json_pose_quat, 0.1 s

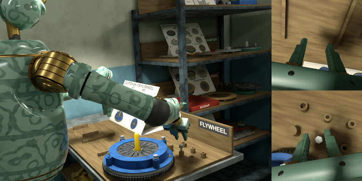R 621 -265 111, 56 13 -82, 22 -98 -1, 31. L 550 153 185, -1 0 -100, 30 95 0, 40. Base. Camera -384 -945 577, 72 67 -19, 67 -74 -7
{"right": {"position": [0.621, -0.265, 0.111], "rotation": [0.036, -0.948, -0.103, -0.298], "gripper": 0.031}, "left": {"position": [0.550, 0.153, 0.185], "rotation": [0.003, -0.151, -0.989, -0.001], "gripper": 0.040}, "base": [0.000, 0.000, 0.000]}

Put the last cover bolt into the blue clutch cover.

{"right": {"position": [0.621, -0.265, 0.106]}, "left": {"position": [0.550, 0.152, 0.185]}}
